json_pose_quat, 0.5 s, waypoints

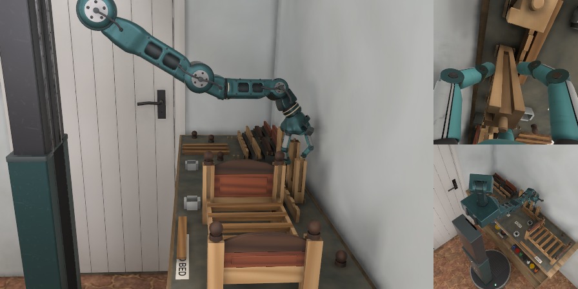R 690 43 132, 0 0 -100, -96 29 0, 38, tips 0 -27 153, 24 14 153, -24 14 153. Base. Camera 298 -1215 580, 10 95 -30, 100 -10 2
{"arm": {"position": [0.690, 0.043, 0.132], "rotation": [0.002, 0.595, -0.804, -0.001], "gripper": 0.038, "thumb": [0.000, -0.027, 0.153], "index": [0.024, 0.014, 0.153], "middle": [-0.024, 0.014, 0.153]}, "base": [0.000, 0.000, 0.000]}

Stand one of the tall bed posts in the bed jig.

{"arm": {"position": [0.690, 0.043, 0.127], "rotation": [0.000, 0.595, -0.804, 0.000], "gripper": 0.018, "thumb": [0.000, -0.015, 0.148], "index": [0.010, 0.006, 0.147], "middle": [-0.010, 0.006, 0.147]}}
